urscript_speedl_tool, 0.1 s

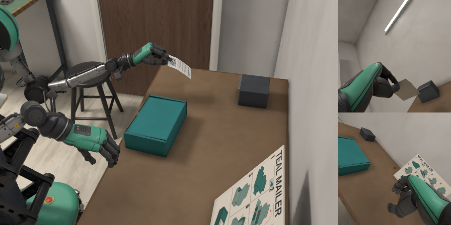R -193 675 649, 13 99 1, 99 -13 11, 34, tips 15 23 124, 21 71 125, 4 72 125, -12 72 121, -27 74 109. L -17 696 1189, 93 38 1, -38 93 -1, 0, tips 15 -41 124, 16 -53 126, 7 -44 67, -10 -42 59, -22 -40 54. Base. Camera 861, -1 63 78, 100 2 0

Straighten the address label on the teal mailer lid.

speedl(in_tool([0.065, 0.056, 0.005, 0.06, 0.00, -0.31]), a=5) # right
rq_move(164) # right
set_thumb([0.000, 0.000, 0.000]) # right
set_index([0.000, 0.000, 0.000]) # right
set_middle([0.000, 0.000, 0.000]) # right
set_ring([0.000, 0.000, 0.000]) # right
set_little([0.000, 0.000, 0.000]) # right
speedl(in_tool([0.100, 0.007, -0.041, -0.01, 0.14, 0.01]), a=5) # left
rq_move(255) # left
set_thumb([0.000, 0.000, 0.000]) # left
set_index([0.000, 0.000, 0.000]) # left
set_middle([0.000, 0.000, 0.000]) # left
set_ring([0.000, 0.000, 0.000]) # left
set_little([0.000, 0.000, 0.000]) # left
set_base([0.000, 0.000, 0.00])
